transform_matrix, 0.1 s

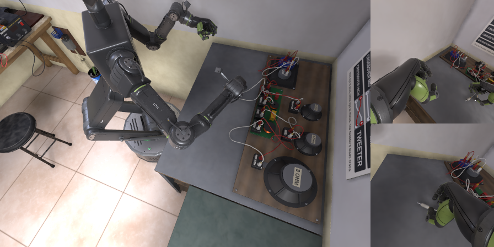R 494 -251 25, -12 38 -92, 93 37 4, 11, tips 17 28 106, 17 66 108, 6 43 74, -10 40 66, -21 39 59. L 491 3 144, 18 -77 -61, -97 -25 2, 10, tips 17 -29 107, 18 -65 108, 6 -43 74, -10 -40 66, -22 -39 59. Base. Camera 135 -775 807, 8 46 -88, 94 -33 -9
right matrix: -0.356 0.927 -0.117 0.494 0.844 0.373 0.385 -0.251 0.400 0.038 -0.916 0.025; gripper: 0.011; thumb: 0.017 0.028 0.106; index: 0.017 0.066 0.108; middle: 0.006 0.043 0.074; ring: -0.010 0.040 0.066; little: -0.021 0.039 0.059
left matrix: 0.168 -0.969 0.182 0.491 -0.583 -0.247 -0.774 0.003 0.795 0.024 -0.606 0.144; gripper: 0.010; thumb: 0.017 -0.029 0.107; index: 0.018 -0.065 0.108; middle: 0.006 -0.043 0.074; ring: -0.010 -0.040 0.066; little: -0.022 -0.039 0.059
base: 0.000 0.000 0.000

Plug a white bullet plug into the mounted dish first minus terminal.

right matrix: -0.345 0.933 -0.100 0.489 0.847 0.355 0.395 -0.239 0.404 0.051 -0.913 0.005; thumb: 0.017 0.028 0.107; index: 0.018 0.065 0.108; middle: 0.006 0.044 0.074; ring: -0.010 0.041 0.065; little: -0.021 0.040 0.059
left matrix: 0.169 -0.969 0.182 0.491 -0.582 -0.247 -0.775 0.003 0.795 0.025 -0.606 0.144; middle: 0.006 -0.044 0.074; little: -0.021 -0.039 0.059
